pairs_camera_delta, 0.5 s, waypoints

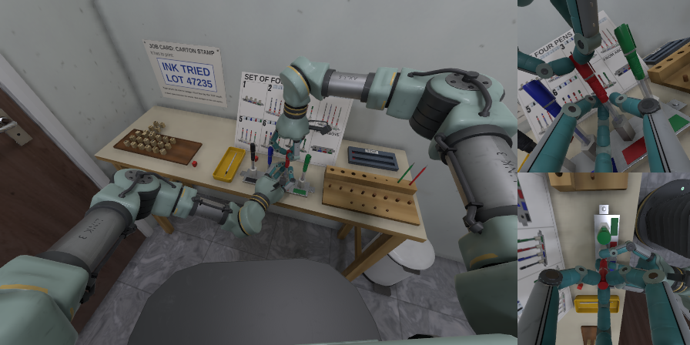R 94 -57 644, 0 66 75, -73 51 -45, 10, tips 0 -14 132, 11 6 132, -11 7 132. L 88 -16 694, 53 -64 56, 85 39 -35, 8, tips 0 18 147, 6 -5 148, -8 -5 148. Base. Camera 593, 0 -66 -75

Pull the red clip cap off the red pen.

R: position x=+1 y=-2 z=-2 rotation rx=+0.1 ry=+0.0 rz=+0.0 grip=-10 thumb thumb_x=+0 thumb_y=+10 thumb_z=-7 index index_x=-14 index_y=-8 index_z=-11 middle middle_x=+15 middle_y=-8 middle_z=-11 | L: position x=+0 y=+1 z=+0 rotation rx=+0.0 ry=+0.1 rz=+0.0 grip=+6 thumb thumb_x=+0 thumb_y=-21 thumb_z=-11 index index_x=-26 index_y=+16 index_z=-21 middle middle_x=+25 middle_y=+15 middle_z=-20 | base forward=+0 left=+0 turn_left=+0.0
